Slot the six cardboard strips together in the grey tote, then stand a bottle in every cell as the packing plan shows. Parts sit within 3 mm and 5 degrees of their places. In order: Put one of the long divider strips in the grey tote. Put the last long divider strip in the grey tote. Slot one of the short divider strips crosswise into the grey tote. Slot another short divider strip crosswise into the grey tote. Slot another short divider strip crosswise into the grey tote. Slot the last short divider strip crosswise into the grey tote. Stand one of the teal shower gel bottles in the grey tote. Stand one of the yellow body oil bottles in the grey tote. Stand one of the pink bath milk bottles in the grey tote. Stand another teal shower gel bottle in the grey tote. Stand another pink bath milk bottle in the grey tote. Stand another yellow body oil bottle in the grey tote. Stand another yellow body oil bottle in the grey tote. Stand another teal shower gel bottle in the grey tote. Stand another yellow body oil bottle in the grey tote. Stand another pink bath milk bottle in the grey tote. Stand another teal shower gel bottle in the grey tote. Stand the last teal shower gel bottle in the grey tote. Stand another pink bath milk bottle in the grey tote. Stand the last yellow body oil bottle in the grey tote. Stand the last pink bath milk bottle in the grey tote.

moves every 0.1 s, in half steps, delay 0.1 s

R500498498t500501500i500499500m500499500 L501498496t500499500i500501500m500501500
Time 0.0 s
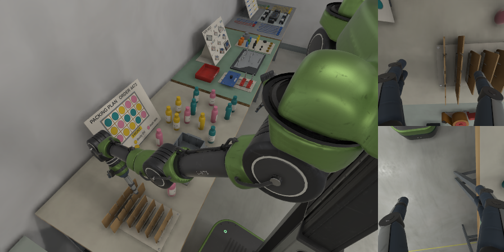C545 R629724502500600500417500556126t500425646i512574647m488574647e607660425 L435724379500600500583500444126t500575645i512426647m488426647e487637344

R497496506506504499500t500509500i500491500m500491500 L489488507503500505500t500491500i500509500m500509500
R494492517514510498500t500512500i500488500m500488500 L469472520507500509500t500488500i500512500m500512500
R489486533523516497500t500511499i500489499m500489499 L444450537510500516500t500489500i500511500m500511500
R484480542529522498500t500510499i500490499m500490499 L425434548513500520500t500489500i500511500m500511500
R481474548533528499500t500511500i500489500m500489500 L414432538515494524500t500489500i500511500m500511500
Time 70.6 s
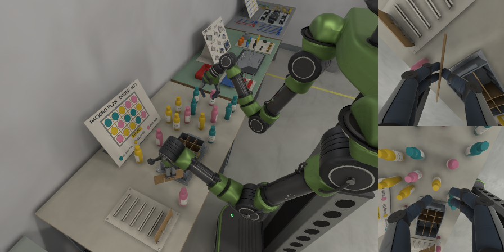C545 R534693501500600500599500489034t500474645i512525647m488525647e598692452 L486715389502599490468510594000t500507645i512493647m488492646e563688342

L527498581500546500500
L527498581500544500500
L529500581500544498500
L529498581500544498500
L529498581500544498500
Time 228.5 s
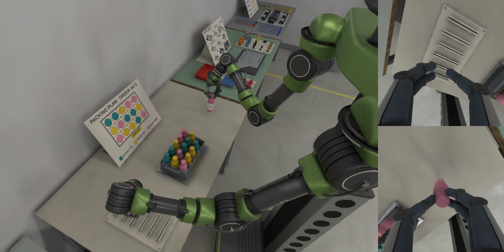C545 R541708519501600501592499540015t500484644i512517647m488516646e598690462 L457712346500600500511500599019t500519645i512483647m488482647e539676328

R480480368
R480482370
R480482370500500500500
R480482372
R480480370
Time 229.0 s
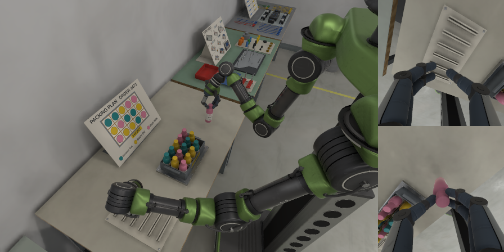C545 R536705491502600501592498540015t500484644i512517647m488516646e603694447 L457712346500600500511500599019t500519645i512483647m488482647e539676328

R478482372
R472484373
R461492377
R449498386498500500500
R447504404
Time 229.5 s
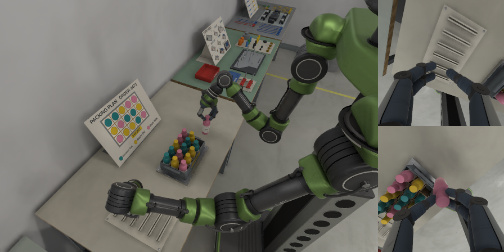C545 R529702463502600501592497540015t500484644i512517647m488516646e608695439 L457712346500600500511500599019t500519645i512483647m488482647e539676328

R454506427
R470504457
hold
hold
hold
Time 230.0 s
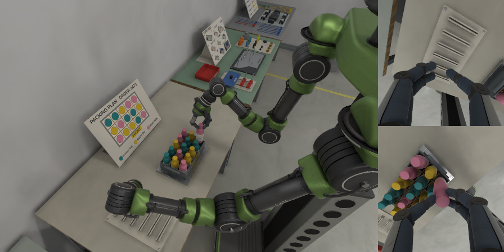C545 R521703451503600501592497540015t500484644i512517647m488516646e605694439 L457712346500600500511500599019t500519645i512483647m488482647e539676328

Rt500512496i500487495m500488496
R502502498
R502514498504500501500
R502530498506500499500
R504544499
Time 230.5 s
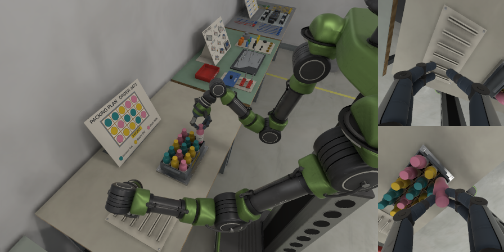C545 R521704451503600501592497540015t500484645i512516646m488515646e606695439 L457712346500600500511500599019t500519645i512483647m488482647e539676328

R504554501
R504572501
R502584500
R502578500
R502558500
